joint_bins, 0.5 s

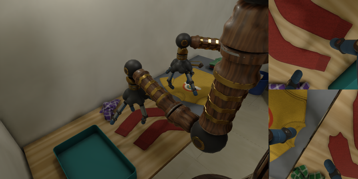R joints 62 34 -100 109 34 -100 -27, 532 -148 155, 0 0 -100, 26 97 0, 93, tips 0 -62 179, 146 0 157, 0 51 179, -146 0 157. L joints 73 -1 -76 107 -1 -107 -7, 530 206 126, 0 0 -100, -98 19 0, 93, tips 0 62 179, 146 0 157, 0 -51 179, -146 0 157. Torso joints 597. Base. Camera -43 625 778, 67 -48 -57, -63 -78 -8

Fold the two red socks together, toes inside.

115 117 135 123 118 126 150 104 128 135 128 128 128 129 128 127 127 128 128 129 124 122 142 130 122 127 1 104 128 121 128 128 128 129 128 130 128 128 128 129 128 128 128 128
